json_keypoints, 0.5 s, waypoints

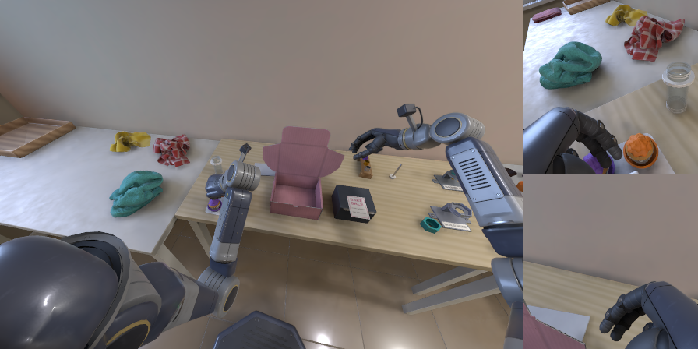R 664 -134 215, -8 57 -82, 99 13 0, 26, tips 15 26 124, 23 67 125, 6 67 125, -10 40 66, -21 39 59. L 470 282 86, 37 3 -93, 8 -100 0, 25, tips 15 -25 124, 24 -65 125, 6 -65 125, -10 -40 65, -21 -39 59. Base. Camera 112 24 578, 68 22 -70, 31 -95 0
{"right": {"points": [673.8, -201.9, 313.1, 641.6, -136.8, 214.8, 686.8, -130.7, 214.7], "thumb": [15.1, 26.2, 124.0], "index": [23.3, 66.8, 125.2], "middle": [6.0, 66.8, 124.9], "ring": [-10.0, 39.9, 66.3], "little": [-21.4, 39.1, 59.2]}, "left": {"points": [425.2, 278.6, 197.1, 471.6, 259.6, 85.8, 468.0, 304.6, 85.8], "thumb": [15.3, -25.0, 124.0], "index": [23.7, -65.3, 124.9], "middle": [5.9, -64.8, 124.8], "ring": [-9.7, -40.1, 65.2], "little": [-21.1, -39.0, 58.9]}, "base": [0.0, 0.0, 0.000]}

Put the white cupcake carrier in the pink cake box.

{"right": {"points": [673.9, -201.8, 313.1, 641.4, -136.8, 214.9, 686.9, -130.6, 214.7], "thumb": [15.3, 26.1, 124.0], "index": [23.3, 67.1, 125.2], "middle": [6.0, 66.2, 124.9], "ring": [-10.3, 40.2, 66.3], "little": [-20.9, 39.1, 59.8]}, "left": {"points": [430.3, 278.9, 157.4, 476.6, 260.3, 46.1, 473.1, 304.4, 46.0], "thumb": [15.2, -27.0, 124.5], "index": [23.7, -65.8, 125.0], "middle": [5.9, -67.0, 125.0], "ring": [-10.0, -40.1, 65.9], "little": [-21.2, -39.3, 59.6]}}
